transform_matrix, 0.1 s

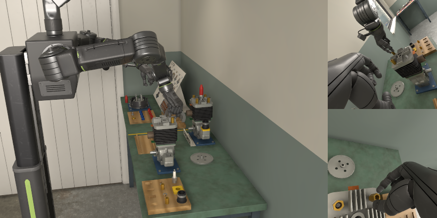R 516 -30 246, -16 16 -97, 70 -67 -22, 6, tips 10 25 105, 16 51 105, 6 38 53, -8 35 48, -18 34 43. L 447 228 313, 12 -29 -95, -35 88 -31, 18, tips 14 -18 90, 14 -60 91, 5 -36 62, -8 -34 55, -18 -32 50. Base. Camera 230 -1392 776, 17 93 -34, 98 -18 -2
right matrix: 0.691 0.705 -0.159 0.516 0.723 -0.673 0.157 -0.030 0.004 -0.223 -0.975 0.246; gripper: 0.006; thumb: 0.010 0.025 0.105; index: 0.016 0.051 0.105; middle: 0.006 0.038 0.053; ring: -0.008 0.035 0.048; little: -0.018 0.034 0.043
left matrix: -0.929 -0.352 0.118 0.447 -0.371 0.883 -0.287 0.228 -0.003 -0.310 -0.951 0.313; gripper: 0.018; thumb: 0.014 -0.018 0.090; index: 0.014 -0.060 0.091; middle: 0.005 -0.036 0.062; ring: -0.008 -0.034 0.055; little: -0.018 -0.032 0.050
base: 0.000 0.000 0.000

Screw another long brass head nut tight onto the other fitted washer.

right matrix: 0.152 0.954 -0.257 0.516 0.988 -0.145 0.044 -0.029 0.005 -0.261 -0.965 0.247; gripper: 0.010; thumb: 0.011 0.023 0.105; index: 0.014 0.055 0.105; middle: 0.006 0.037 0.058; ring: -0.009 0.035 0.051; little: -0.017 0.033 0.046
left matrix: -0.929 -0.352 0.118 0.447 -0.371 0.884 -0.286 0.228 -0.003 -0.309 -0.951 0.313; middle: 0.005 -0.037 0.062; little: -0.017 -0.033 0.050
